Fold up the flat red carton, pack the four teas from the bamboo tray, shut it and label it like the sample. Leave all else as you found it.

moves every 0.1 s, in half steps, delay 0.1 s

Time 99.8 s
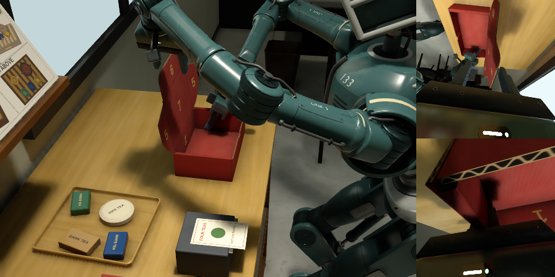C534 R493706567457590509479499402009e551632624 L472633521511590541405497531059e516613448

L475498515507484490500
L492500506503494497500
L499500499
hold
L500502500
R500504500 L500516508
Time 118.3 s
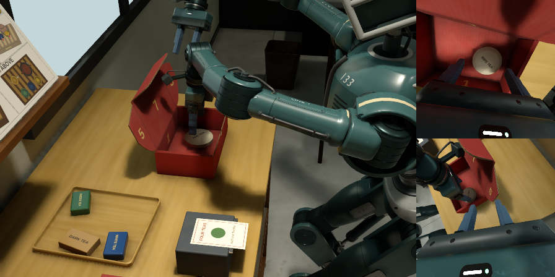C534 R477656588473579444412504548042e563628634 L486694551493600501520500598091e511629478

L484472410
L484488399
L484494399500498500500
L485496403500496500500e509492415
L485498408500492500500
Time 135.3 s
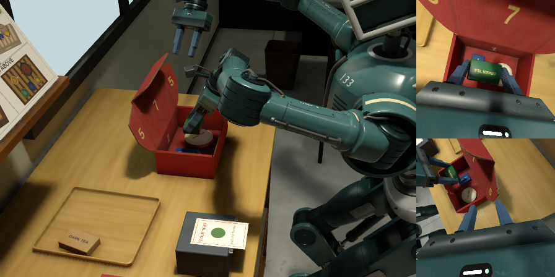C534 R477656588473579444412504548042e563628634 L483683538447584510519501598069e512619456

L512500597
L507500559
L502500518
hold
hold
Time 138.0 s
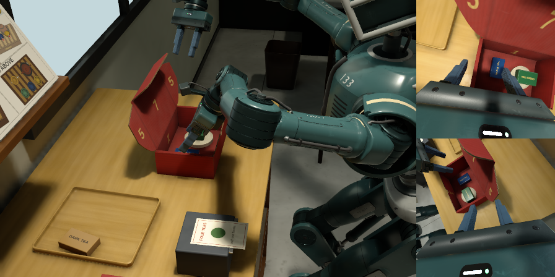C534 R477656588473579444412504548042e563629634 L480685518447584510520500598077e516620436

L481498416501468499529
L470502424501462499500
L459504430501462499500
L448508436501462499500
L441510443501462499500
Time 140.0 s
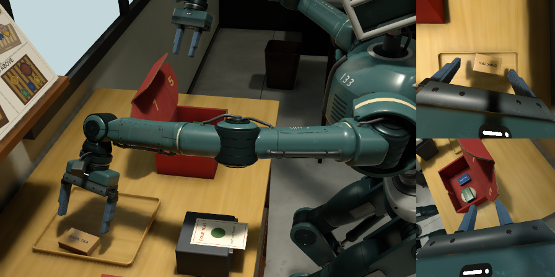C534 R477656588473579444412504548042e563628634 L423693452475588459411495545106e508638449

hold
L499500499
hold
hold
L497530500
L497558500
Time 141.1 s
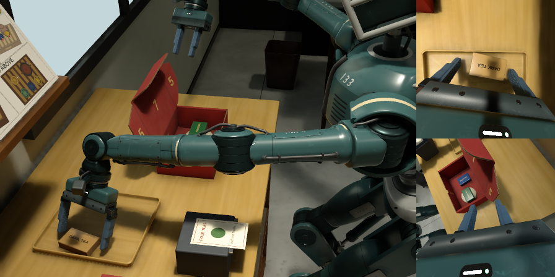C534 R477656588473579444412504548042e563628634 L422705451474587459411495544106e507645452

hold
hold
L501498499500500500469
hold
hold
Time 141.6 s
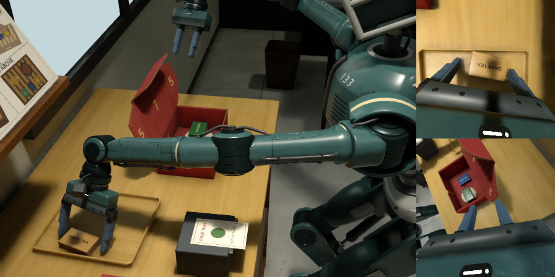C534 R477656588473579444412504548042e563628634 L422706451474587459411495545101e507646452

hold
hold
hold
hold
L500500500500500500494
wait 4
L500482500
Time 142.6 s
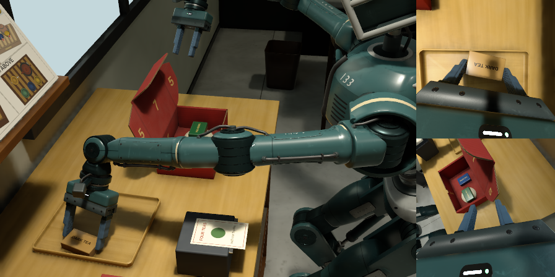C534 R477656588473579444412504548042e563628634 L422706451474587459411495545080e507646452

L501460501
L507436507500508500500
L517428514500518500500
L530440523500526500500
L540460533499532499500
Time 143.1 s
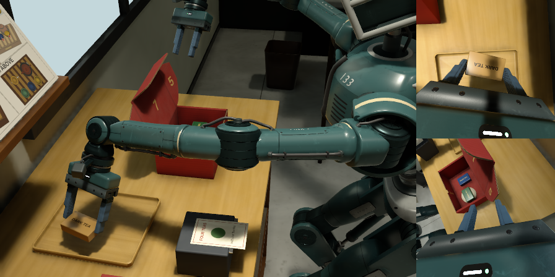C534 R477656588473579444412504548042e563628634 L424692454470587461415495553080e508638446

L546478539499536499500
L552488541499538499500
L553492543499538499500e523478456
L550494543499538499500e522478466
L550496543499538499500
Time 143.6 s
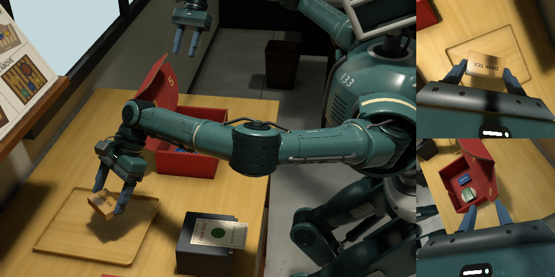C534 R477656588473579444412504548042e563628634 L438687464459587472438496578080e515629430

L553494543499536499500
L553494543499536499500
L550494543499538499500
L550494543497538497500
L550494543499536499500
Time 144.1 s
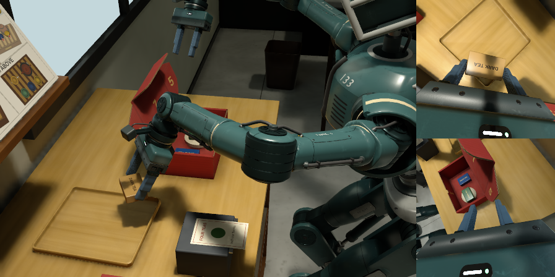C534 R477656588473579444412504548042e563629634 L451686475453587485466498594080e520626422

L550494543499536499500
L552494541499538499500
L552494541499538499500
L550494546499536499500
L551494554499532499500
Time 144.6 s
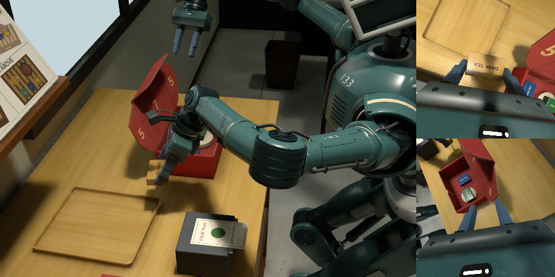C534 R477656588473579444412504548042e563629634 L467684487451587502505500600080e524626418

L549496564499524499500e489484523
L541496581500514500500e476476551
L532498597e465478577
L519502604e462482594
L512504606
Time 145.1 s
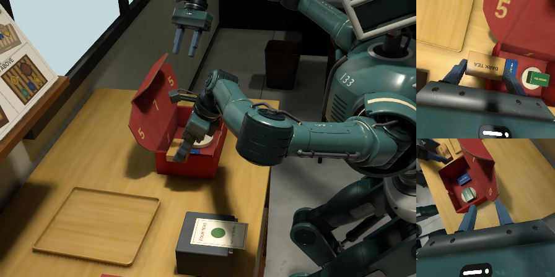C534 R477656588473579444412504548042e563628634 L478683509453588509520501598080e519621428

L509502606
L511502599
L506500561
L502498521
hold
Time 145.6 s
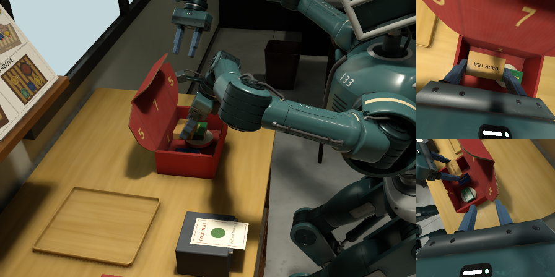C534 R477656588473579444412504548042e563628634 L480684531452588509519501598080e512620452

L500500497
hold
hold
hold
L499500499
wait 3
L501528501
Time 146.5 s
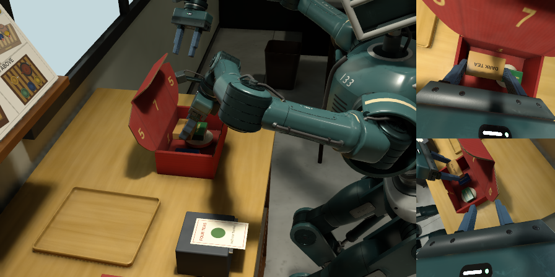C534 R477656588473579444412504548042e563628634 L480684531452588509520500598080e512620452

L503556503
L503570503
L503564506
L503546503
L500526500500500500510
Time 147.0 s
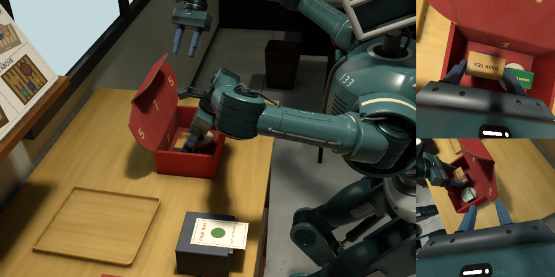C534 R477656588473579444412504548042e563628634 L480697531453588509520500598080e510626455

L500512500500500500508
hold
hold
hold
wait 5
L501454499
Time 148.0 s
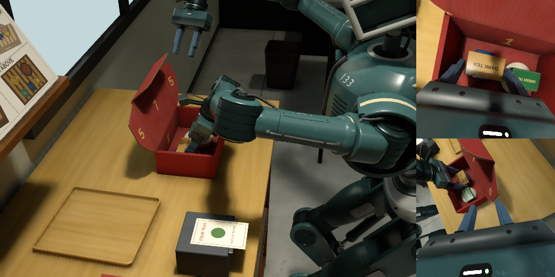C534 R477656588473579444412504548042e563628634 L481701532453588509520500598088e509628455

L501412493501498499500e518450481
L501410479504494496500
L498432468507488490500
L496454463510478484500
L498470462512472481500
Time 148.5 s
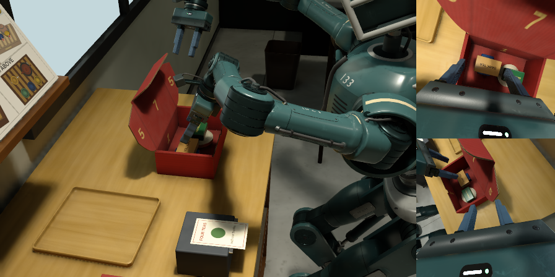C534 R477656588473579444412504548042e563629634 L480683526456589509512496599088e513620449

L498478462512470481500
L498482462512470481460
R497498500500502497500 L498482462515470481460
R493496502 L498482462515470481460
R492494500498500496500 L496482460514472480463
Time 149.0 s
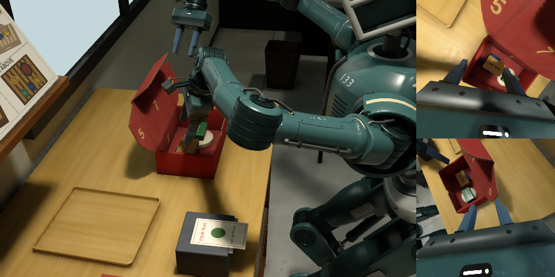C534 R476656588473579444413504548042e563628634 L480677517469594510486485598079e515620438

R490496502500500494500 L498482462514472480500
R490498502500502494500 L499482460514470480500
R492498503 L499482460512470481500
R493498502498500496500 L498480462512472481500
R492498503500500494500 L495480462515470481500
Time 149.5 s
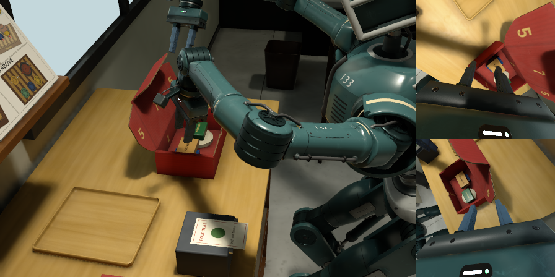C534 R474655588476579444413509549042e559628631 L479671505484597517453478585042e518622428

R490498502 L488482463515470481500e514502474
R492498500498502496500 L481480468514470480500
R492500503498502496500 L474480478512472481500
R490500502500500494500 L467484488512472481500
R490500502500500494500 L460490498514470480500
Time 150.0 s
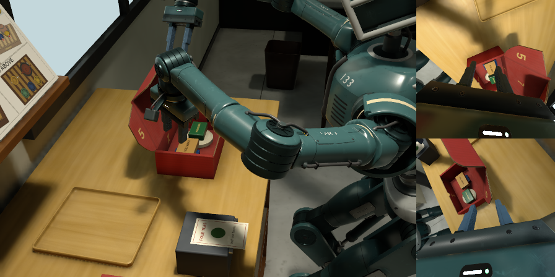C534 R471654589480580444414513549042e556627628 L474666497496596527428479565042e521624423

R490502502 L458492507515470481500
R492504503500502497500 L459492511515470481500
R493502502498502496500 L459492511512470481500
R492502500500502494500 L459492511512472481500
R490504502500500494500 L459494511514472483500
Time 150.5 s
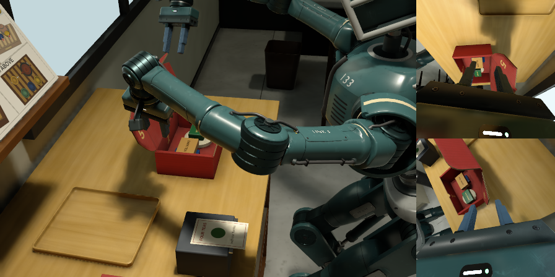C534 R469655589482580443415517550042e552627624 L463663499504592539409487540042e517626428

R492504503498500496500 L459494511515470481500
R493504502498500496500 L458494512515470481500
R493504502 L459492514514470483500
R492504500501502496500 L459492511514470483500
R493506502500502494500 L459494511515470481500
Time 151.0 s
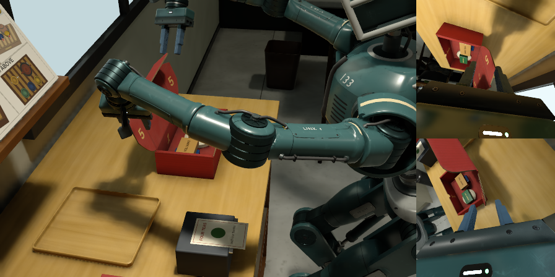C534 R467656590486581443416521550042e548628620 L451661503507585553401501512042e513629437

R493506502 L462494511514472483500
L476496508507484490500
hold
L500500500500500500500
hold
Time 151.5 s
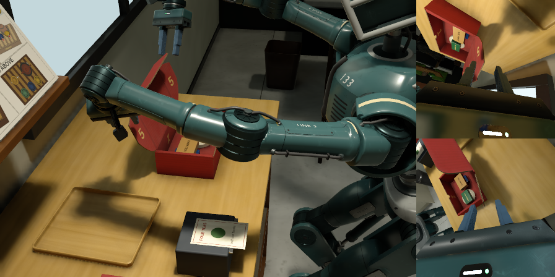C534 R466657590487581442417523551042e546628617 L445660505507580560401511496042e510631444

R500502497500500497500 L501504501
R501510490500500494500 L506510508500502497500
R504520482498500493472 L510520515500504494472
R505526477497500492500 L512524520500506494500
R505526477497500492500 L513524521500508494500
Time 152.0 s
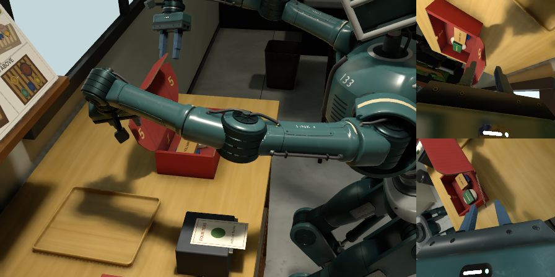C534 R466660587490581442418527550034e545629616 L447663507510580560401514498037e510632445

R504524476498498490500 L515524519500508494500
R504524479498498490500 L513524518500506494500
R503516486 L509514511
hold
hold
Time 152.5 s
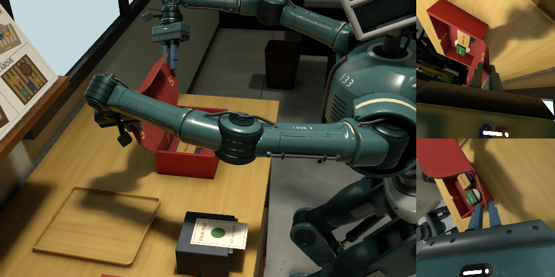C534 R467665582497580441419533549014e543632614 L450668511516579559402518503014e509635447

R500500500500500500486 L500500500500500500486
R500500500
hold
hold
R499502501501502499500 L496504499499498501500
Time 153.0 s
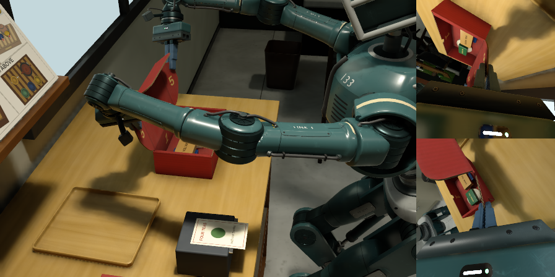C534 R467665582496580441419532549002e543632615 L450668511518578559402519504005e509635448

R507500498503514500500e523484528 L508500497496494493500
R515498495507524504500 L523496497491488486500
R520498494509528505500 L525496497490478496500e514474447
R518498493509528505500 L521496498490470507500e525470424
R517498491509530508500 L521498498490468513500
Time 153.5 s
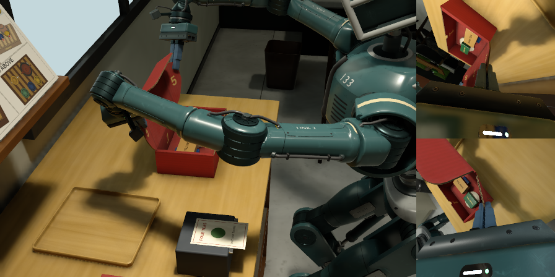C534 R470664581484584448427525563002e551628623 L455667511516580558404526491002e510632443

R517500491509530508500 L520498500490468513500
R517500491509528508500 L521498501492468511500
R517500491507528510500 L521498504492466511500
R515500493506528508500 L521500504493466510500
R514500491506528508500 L521500504493468510500
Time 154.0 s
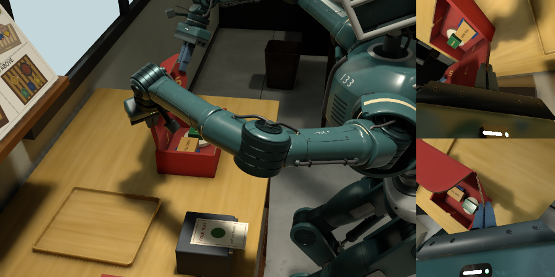C534 R475664578463585461445514582002e562622631 L460666511488583555410514459002e518626427

R513500490506530508500 L520502505495468509500
R514502488506530508500 L520502508496466510500
R514502488504530510500 L520502508496466510500e520456502
R512502487504530510500 L520502508497466509500
R512502487504528510500 L519502510497466509500
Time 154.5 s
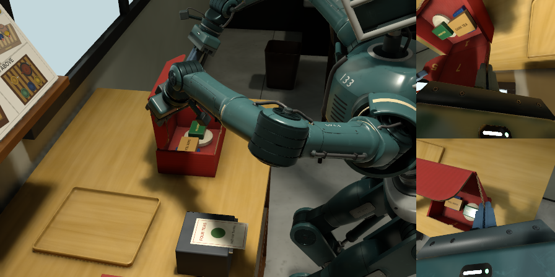C534 R479664575448582479469505595001e568615631 L466666512463581545426504433002e524617422

R512502487503528511500e505464480 L517502511499466507500
R511502486503528511500e501464476 L517502511500466508500
R511504486503528511500e495468473 L517504511500466508500
R510504487502528510500e492474473 L516504512502466507500
R508504486500528511500e488476469 L514504514502466507500
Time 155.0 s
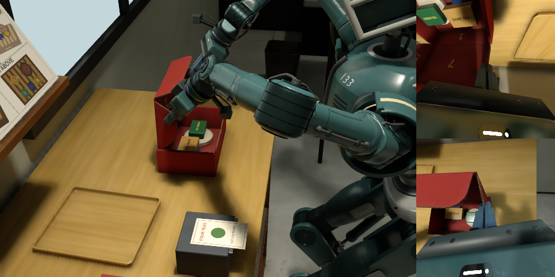C534 R482665572436577497496500600001e569606626 L470667514443576531452499413002e527607428

R508504486500528511500 L514504514503466508500
R507504484500526511500 L514504514504468507500
R505504486499526513500 L512504514504468507500
R507506487500526514500 L512504514506470508500
R508512491503516520500 L510510510506480514500e495490540
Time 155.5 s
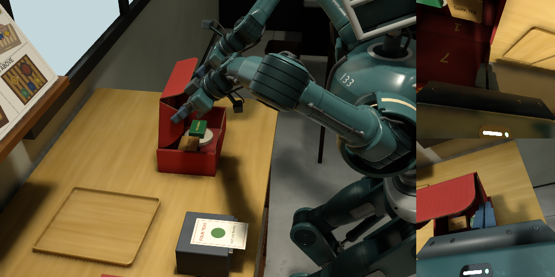C534 R484666568430570515523501597001e564601617 L474668517429569513482500402002e526601440

R510518493505504524500 L510516504506494523500e495498526
R510520496506498528500 L510518501506500525500e490508516
R510522496506498528500e473534505 L510522501506500525500e483514520
R507524496508498527500e466540504 L507524501506500525500e478520526
R504526496508498527500e465534494 L506528503506500525500e475526529
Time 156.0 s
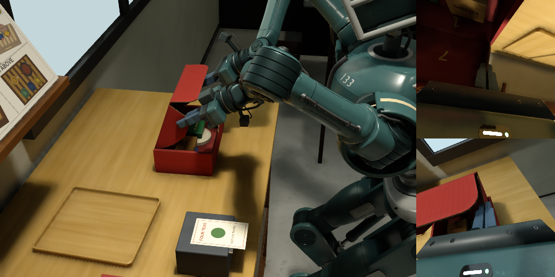C534 R487671567416550521527505596002e559603615 L476672517414550512487502401002e523601448

R503528497506498525500e463532484 L503530503506502525500e474532533
R503528497506498523500e466530484 L502530504505502521500
R500520497505498513500 L502524504504502510500
hold
L499512504500502494500
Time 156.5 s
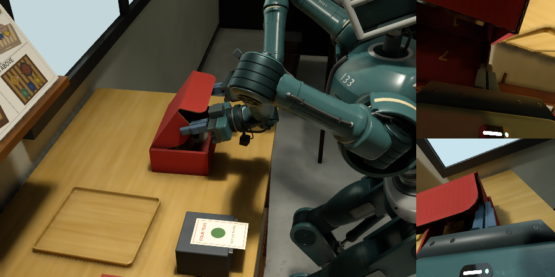C534 R488676567407530523526507596002e550612612 L478677517406530514487504401002e518608456

R497504497
hold
R497504497503498494516
L500514503501502499500
R501504499501500493500 L500514503502502504500
R516508498498500484500 L500512503
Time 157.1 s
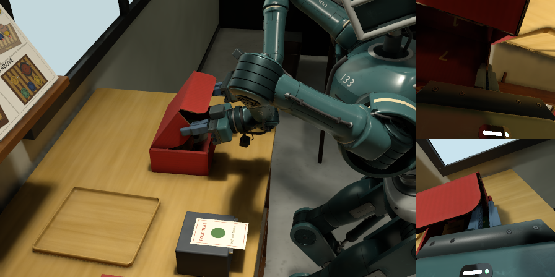C534 R487676567408532522525505597018e550612612 L478677517405528514487504401002e517609457

R532512495497500472500
R542514493495500465500
R544514492494500463500e527476512
R542514493492500465500e526478508
R540512499494502466500
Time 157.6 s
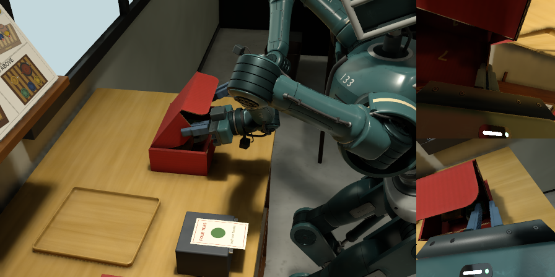C534 R497679565420556520526502597018e556608615 L478678517405526515486504401002e517610458

R530506535495500473500
R518500570497500483500e565522579
R515498589497500486500e576556600
R515496586500498486500e578562592
R510486565504486487500
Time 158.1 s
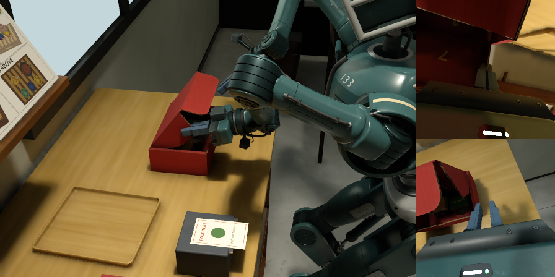C534 R504680580433572518526501596018e570611630 L478678517405526515486504401002e517610458

R504474537508472489500e562526540
R499468524511466488500e549526530
R496468521512466487500
R493464516512466487500
R490462510512466487500
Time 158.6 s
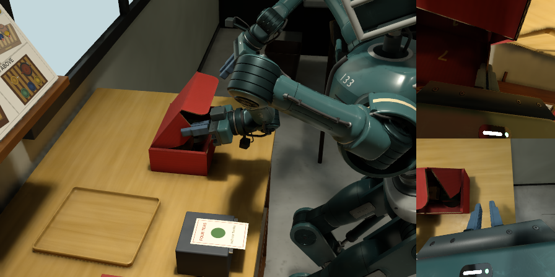C534 R505673589438578508503492600018e586619642 L478678517405526515486504401002e517610458

R489464503511464488500
R486464497511464488540
R484466490512466487540
R481470485512466487540
R480472481511466488540
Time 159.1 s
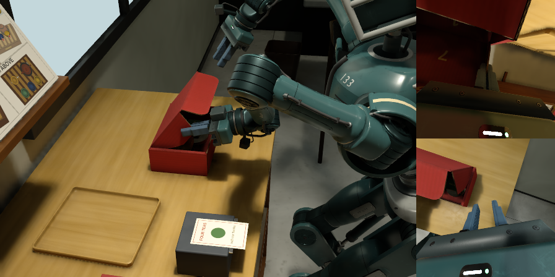C534 R501662588448585497466483592033e586617641 L478678517405526515486504401002e517610458

R481474479511466488540
R481476474511466488540
R481480471512466487540
R482482469512466487540e461478468
R484484468511466488500e464480468
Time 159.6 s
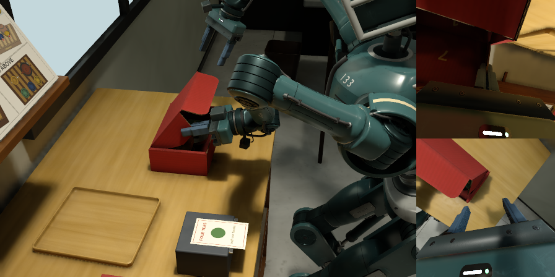C534 R496656581461592491436480574078e577612635 L478678517405526515486504401002e517610458

R487486468511466488500e463484467
R487490465511466488500e460488464
R488494463510466487500
R489496462510466487500
R489498462511466488500
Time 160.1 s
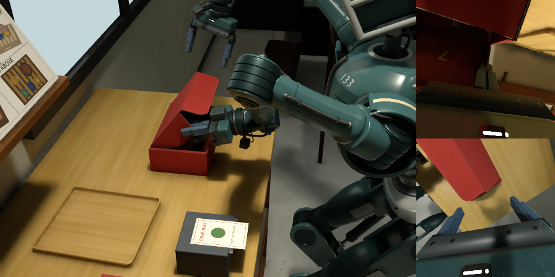C534 R493653571475596490414483547104e566608625 L478678517405526515486504401002e517610458

R489500462511466488500
R492502462511466488500
R492502462511466488500
R493502461512466487500
R493502458511468488500
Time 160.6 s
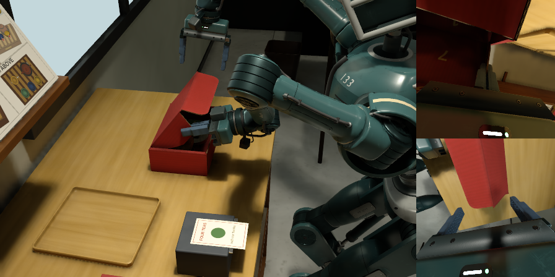C534 R491652561489599494402490515104e555607613 L478678517405526515486504401002e517610458

R489502445508474491500
R487510438506482494500e468498438
R495538456503490497500e479506466
R505564483
R516558498
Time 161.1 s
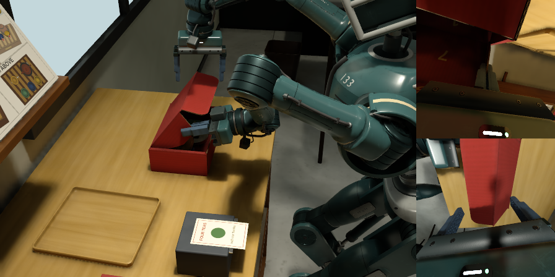C534 R490658548496600499400496496104e546608600 L478678517405526515486504401002e517610458

R521532498
R516512498
hold
hold
L500500500500500500500
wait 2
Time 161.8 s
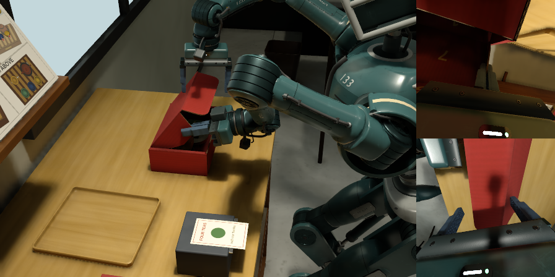C534 R493664548496600499400496497104e547610603 L478678517405526515486504401002e517610458

hold
R504504498500502500500 L499500501500500500516
R507508498499504499500 L500502500500500497500
R507508498500504497500 L516510498498500482500
L532516495495500468500e514480477
L541516492492500465500
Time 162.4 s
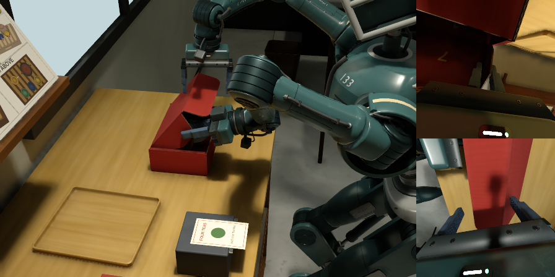C534 R494665548496600499400496499104e547610603 L479679517406532515486504401018e517609456

R500502500500500500500 L544514492492500465500
L544514492494500463500
L538512486494500466500e518484467
L516506457495500473500e523488439
L493500427497500483500e523512395
